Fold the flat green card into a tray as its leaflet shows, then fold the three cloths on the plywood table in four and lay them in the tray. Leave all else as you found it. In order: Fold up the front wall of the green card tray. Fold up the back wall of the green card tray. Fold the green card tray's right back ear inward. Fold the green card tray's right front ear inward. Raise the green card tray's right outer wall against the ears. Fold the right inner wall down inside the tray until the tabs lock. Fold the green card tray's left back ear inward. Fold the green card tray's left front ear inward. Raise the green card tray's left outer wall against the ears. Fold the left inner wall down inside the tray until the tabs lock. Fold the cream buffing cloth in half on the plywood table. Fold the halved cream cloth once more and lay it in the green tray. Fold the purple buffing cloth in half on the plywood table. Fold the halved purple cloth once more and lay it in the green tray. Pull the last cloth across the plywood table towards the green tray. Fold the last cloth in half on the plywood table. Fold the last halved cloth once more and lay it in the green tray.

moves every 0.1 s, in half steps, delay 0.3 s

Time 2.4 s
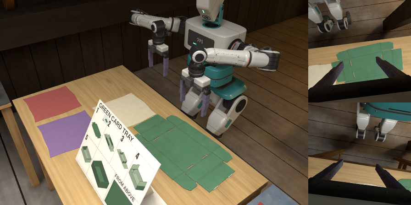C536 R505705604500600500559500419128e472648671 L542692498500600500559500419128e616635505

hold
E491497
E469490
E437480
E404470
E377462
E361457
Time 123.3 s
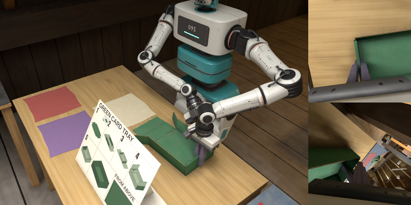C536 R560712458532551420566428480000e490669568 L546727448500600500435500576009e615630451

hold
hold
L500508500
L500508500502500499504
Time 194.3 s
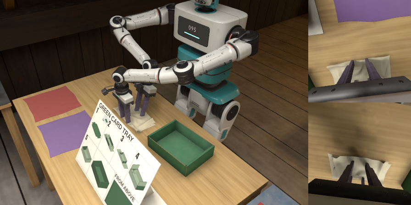C536 R479730536477596484558500418043e452635602 L462730524503600502442500582043e530647500

hold
L500506500499500498494
R500506500502500499494
L502506499500500500494
R500506500499500498494
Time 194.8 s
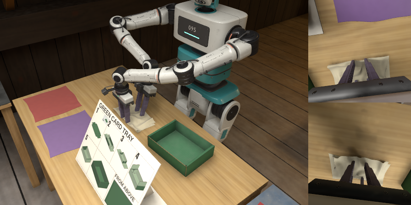C536 R479730536477596484558500418038e452635601 L462730524502600502442499582032e530647501

L501508497499500498494
R499506503500500500494
L501506497499500498494
R499506503502500499494
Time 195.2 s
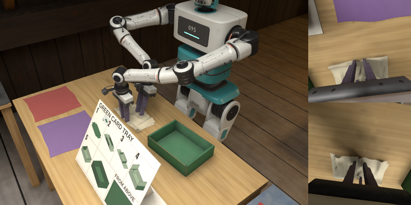C536 R479730536478596483558499418027e451635602 L462730524502600503443499582022e530647501

L502508496500498500494
R501506502502500499494
L501508497500500500496
R500506500500500500496
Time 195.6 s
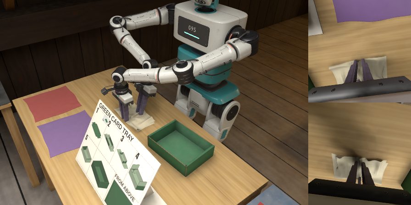C536 R479730536478596484558499418016e452635602 L462730525503600502443500582012e530647501

L501508497499500498497
R500508500500500500497
L502508496499500498497
hold
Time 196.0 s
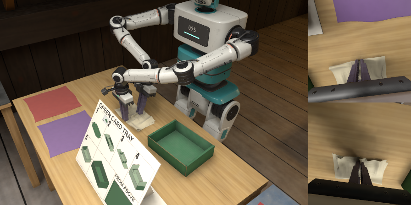C536 R479729536477596484558500418007e452635602 L462730525502600503443499582002e530647501

hold
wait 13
L501500497498498501500
L500492496
L498480497500496500500
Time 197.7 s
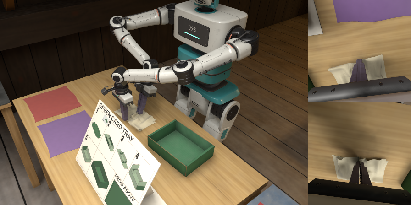C536 R479729536477596484558500418005e452635601 L462730525503600503443499582000e530647501

L496470498500496500500
L497480499
L499494498
hold
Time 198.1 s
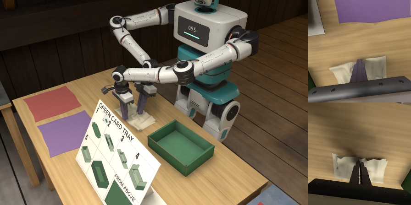C536 R479729536477596484558500418005e452635601 L462727524502600502441500581000e530645499

hold
hold
R500500500
hold
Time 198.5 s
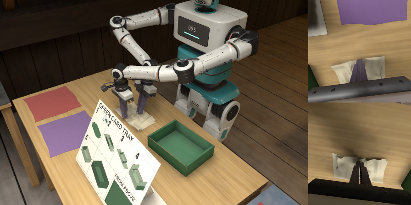C536 R479729536477596484558500418005e452635601 L461726524502600502441500581000e530645499

hold
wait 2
L513492501500500500540
L525484503500500500540
L524484501500500500540
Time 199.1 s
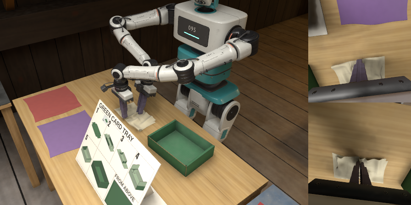C536 R479729536477596484558500418005e452635601 L461726524502600502441500581000e530645499

L517490501500500500540
L510496501500500500532
hold
hold
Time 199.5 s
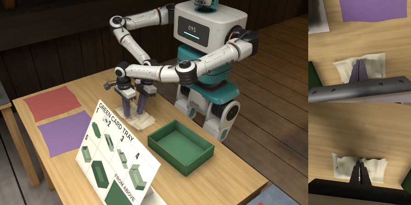C536 R479729536477596484558500418005e452635601 L466723524502600502441500581022e532644492

hold
hold
hold
hold
L499514503498500501500
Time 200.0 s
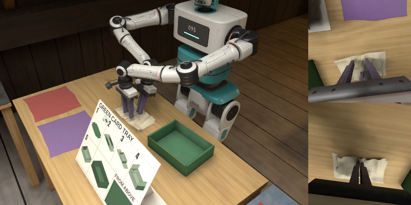C536 R479729536477596484558500418005e452635601 L466722524502600502441500581044e533644492

L500526507497500502500
L501530509
L499528506
L499522503
L499516503
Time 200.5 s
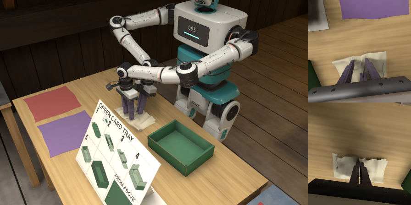C536 R479729536477596484558500418005e452635601 L466727525501600500441500581044e533646493

L500512500
L500510500
hold
hold
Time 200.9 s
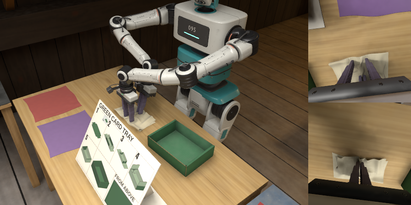C536 R479729536477596484558500418005e452635601 L466730526501600500441500581044e532647495

L500508500500500500494
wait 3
L502508499500500500494
hold
L502508496501500497494
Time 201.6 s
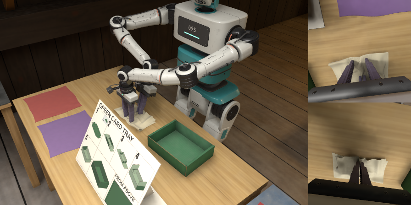C536 R479729536477596484558500418005e452635601 L466730526500600500441500581038e532648495

hold
L502508499500500500494
hold
L503508498499498498494
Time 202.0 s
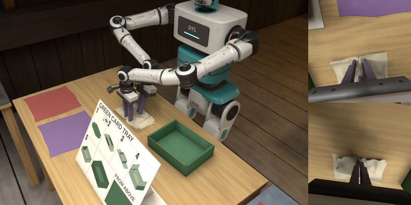C536 R479729536477596484558500418005e452635601 L466730526501600501441500581028e532648495

hold
L502508499499500498494
hold
L502508496502500499496
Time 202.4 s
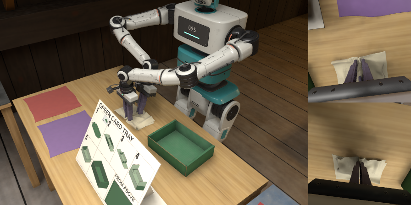C536 R479729536477596484558500418005e452635601 L466730526500600500441500580017e532648495

hold
L502508496500500500497
hold
L503508498499500498500
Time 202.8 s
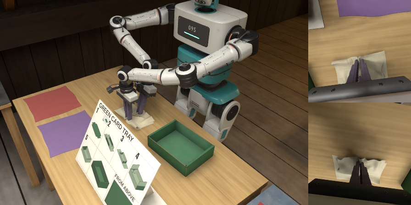C536 R479729536477596484558500418005e452635601 L466730526500600501441499581009e533648495

L503508498499500498497
hold
L502508496
hold
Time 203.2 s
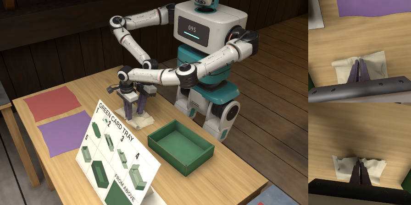C536 R479729536477596484558500418005e452635601 L466730526500600501441500581006e532648495

hold
R499492498 L502494499499500498504
R500480500 L502480499
R500468500 L500466500
R500458500 L500456500502500499504
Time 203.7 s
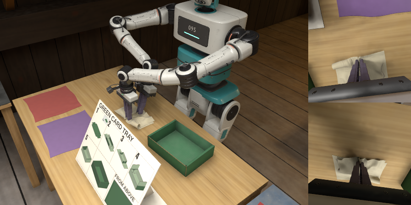C536 R479729536477596484558500418005e452635601 L466730526500600500441500581005e532647495

R502446499 L503444501
R504434500 L506434498500500500500
R507428500 L510426496
R511424495 L510422496
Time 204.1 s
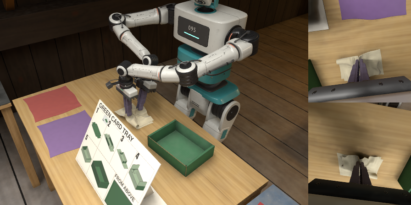C536 R479720536478596483558499418005e451630603 L466720526501600501441500581004e532642492

R514422491 L513422494
R517422489 L517422489
R520426483 L520426483
R524432475 L524432475
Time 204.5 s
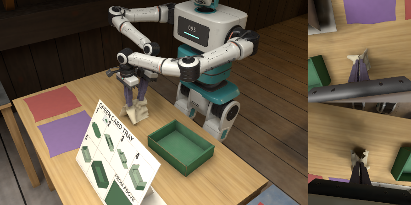C536 R482703535477596484558500418005e451620603 L469704525500600500441500581004e533634488

R527444468 L528446470
R527458468 L528458470
R518478479 L517476482
hold
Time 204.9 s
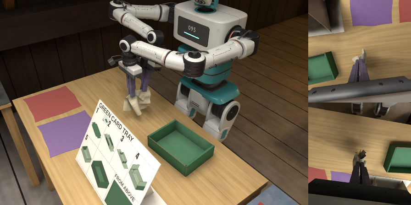C536 R487688530477596484558500418005e454613598 L474689520500600500441500581004e538627481

L500502500
hold
hold
hold
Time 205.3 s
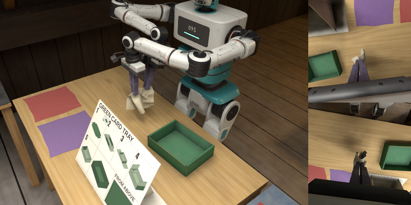C536 R489685528477596484558500418005e455611595 L476686518501600500441500581004e539625479

hold
L500502500
hold
hold
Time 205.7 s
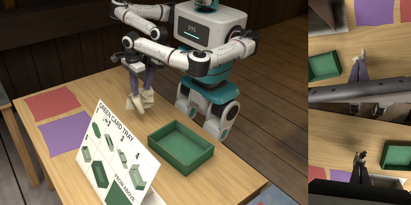C536 R489685528477596484558500418005e455611595 L476686518501600500441500581004e539625479

hold
hold
hold
hold
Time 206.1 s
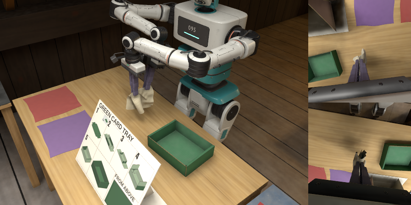C536 R489685528477596484558500418005e455611595 L476686518501600500441500581004e539625478

hold
hold
hold
hold
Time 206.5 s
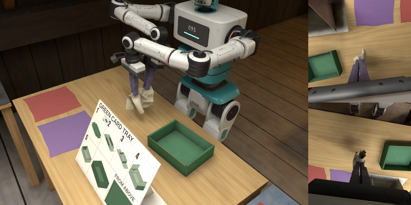C536 R489685528477596484558500418005e455611595 L476686518501600500441500581004e539625478

hold
hold
hold
hold
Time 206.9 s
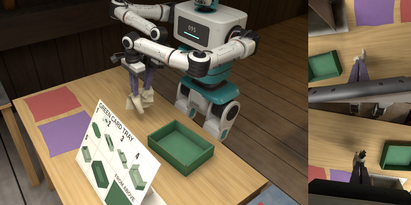C536 R489685528477596484558500418005e455611595 L476686518501600500441500581004e539625478

R510498486496498498500 L510498486497498499500
R522496472494496494500 L524496471495496496500
R538492455491496494500e510498475 L538494452490496492500
R546492442487494491500e515500467 L547492440488496489500
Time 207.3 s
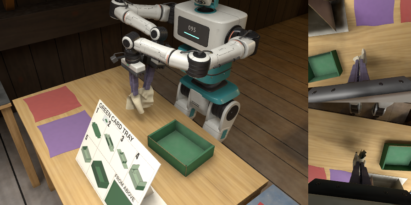C536 R490685527478596483558498419005e455611594 L477686517501600499441501580004e540625478

R550490437486492490500 L552488436487494487500
R550490437485492488500 L552490436485494488500e529468475
R552492436485492488500 L552492436485494488500e530460476
R552494436485494488500 L554492435485494488500e533460477
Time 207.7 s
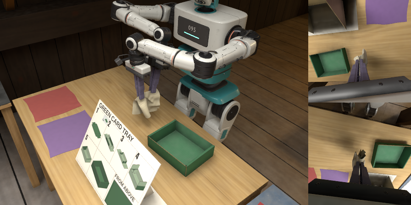C536 R499683515485596474561489422005e458612587 L486684505508599492438512578004e545623472

R552498436481496486500 L554498435484496486500e526460486
R554504435480498484500 L554504435482500483500e521464492
R555506437480500484500 L554506435479500482500e517470494
R555506437478500483500 L554506435479500482500e517466497
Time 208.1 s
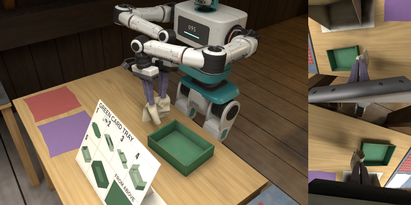C536 R511682501496593463563474427005e462615580 L498683490517597481437526573004e552614467

R555508437478500483500 L555506437480500484500e515470498
R552508436479500482500 L553508438480500484500e514470500
R553516438483500485500 L553514438483500485500e516482495
R551522442485500488500 L550522440487500487500e520498487
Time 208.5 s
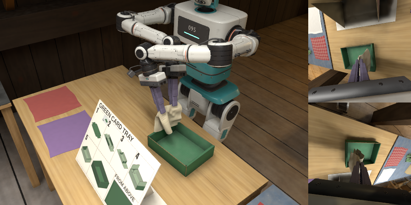C536 R523684487507586450558456432005e465622574 L510685476529590467442544568004e556607466

R549528443487500491500 L549528443489500490500
R547530444487500491500 L547532444489500490500
R545534448489500490500 L545536448489500490500
R539540454490500492500 L539540454490500492500
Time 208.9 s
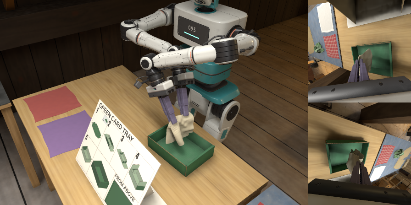C536 R534688474515579441554443437005e472630567 L522689463538582458446557563004e560606464

R527540468492500495500 L526538467492500495500
R514536484496500498500 L514534484e502528492
R504522495 L506520494e503520493
Le503506498
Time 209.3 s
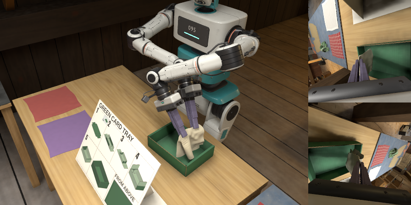C536 R543696464519574436550436441005e479639562 L530697453542577452450564558004e563610461

hold
hold
hold
hold
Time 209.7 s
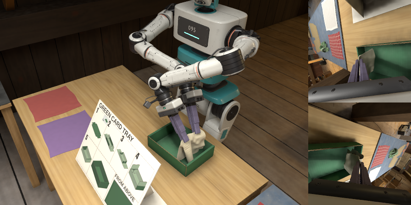C536 R543699463519574435550436442005e480641562 L531700453542577452450564558004e564613460

L498500501
L498498501
hold
hold
